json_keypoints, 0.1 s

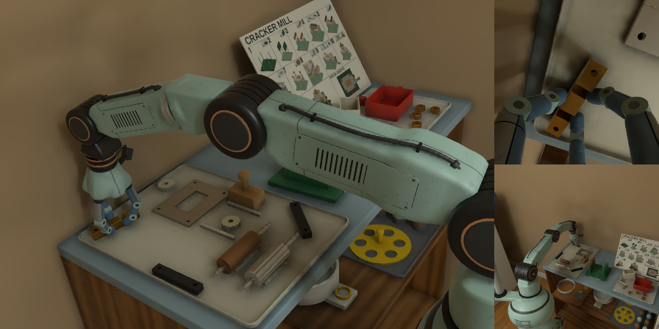R 675 -220 23, 8 -7 -99, -82 56 -11, 27, tips 0 -21 148, 18 11 147, -18 11 147. Base. Camera 113 622 713, 25 -82 -52, -97 -24 -9
{"arm": {"points": [665.3, -212.1, 142.3, 694.4, -233.3, 25.4, 655.9, -207.2, 20.5], "thumb": [0.0, -21.2, 147.8], "index": [18.5, 11.1, 146.9], "middle": [-18.1, 11.2, 146.9]}, "base": [0.0, 0.0, 0.000]}

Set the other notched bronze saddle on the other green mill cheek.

{"arm": {"points": [665.0, -211.2, 141.3, 687.2, -227.8, 23.5, 662.3, -210.9, 20.3], "thumb": [0.0, -21.6, 146.5], "index": [13.5, 8.1, 146.9], "middle": [-13.1, 8.2, 146.9]}, "base": [-0.3, -0.1, 0.000]}
